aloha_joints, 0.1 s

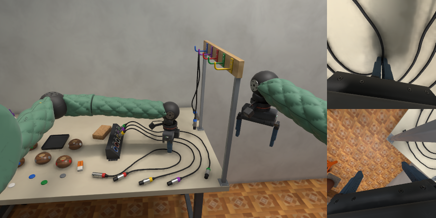R joints 102 40 -91 91 99 -97 51, 850 -199 202, 0 0 -100, 0 100 0, 110. L joints 93 39 -97 95 91 -84 -14, 836 165 12, 0 0 -100, 93 35 0, 5. Torso joints 461. Camera 103 -313 644, 74 52 -43, 57 -82 -1
[1.618, 0.680, -1.694, 1.652, 1.593, -1.468, -0.239, 0.05, 1.783, 0.697, -1.582, 1.581, 1.728, -1.690, 0.893, 1.00, 0.461]

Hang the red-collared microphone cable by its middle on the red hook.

[1.626, 0.680, -1.695, 1.654, 1.600, -1.472, -0.238, 0.00, 1.781, 0.698, -1.583, 1.583, 1.726, -1.687, 0.894, 1.00, 0.463]
